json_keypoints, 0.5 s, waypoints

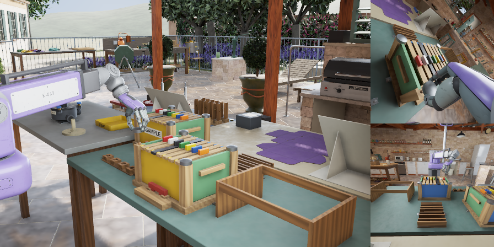R 613 106 1019, -9 -5 -99, 53 -85 0, 35, tips 15 28 123, 22 78 124, 3 78 125, -13 84 120, -28 84 106. Base. Camera -146 -1085 1398, 62 74 -25, 76 -65 0
{"arm": {"points": [623.5, 112.2, 1138.4, 598.8, 128.9, 1019.0, 627.6, 82.5, 1019.1], "thumb": [14.6, 28.3, 122.7], "index": [22.1, 78.0, 123.9], "middle": [3.0, 77.7, 124.6], "ring": [-12.6, 83.6, 119.7], "little": [-28.2, 84.3, 105.8]}, "base": [0.0, 0.0, 0.000]}

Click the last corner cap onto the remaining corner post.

{"arm": {"points": [623.3, 103.6, 1138.2, 602.6, 114.6, 1018.8, 622.7, 80.1, 1018.8], "thumb": [16.5, 47.9, 116.4], "index": [21.4, 67.8, 123.6], "middle": [3.5, 71.3, 123.9], "ring": [-12.6, 83.4, 119.7], "little": [-28.1, 84.4, 106.2]}, "base": [0.1, 0.0, 0.000]}
